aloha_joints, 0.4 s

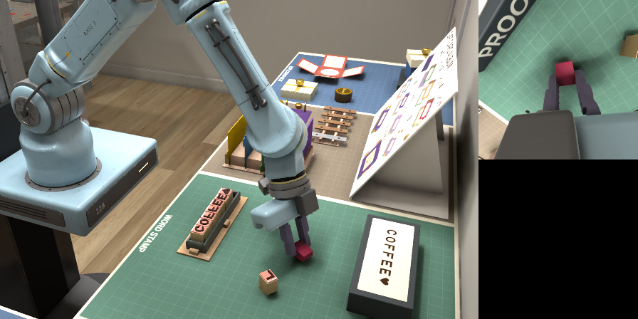R joints 3 40 -5 102 -21 21 32, 640 -97 27, 33 -18 -93, -49 -87 0, 23. Torso joints 461. Camera 761 -715 563, -31 80 -52, 93 36 0
[0.060, 0.706, -0.086, 1.774, -0.370, 0.370, 0.555, 0.32, 0.461]

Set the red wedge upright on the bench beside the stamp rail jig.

[0.265, 0.750, 0.075, 1.560, -0.336, 0.941, 0.354, 0.00, 0.462]
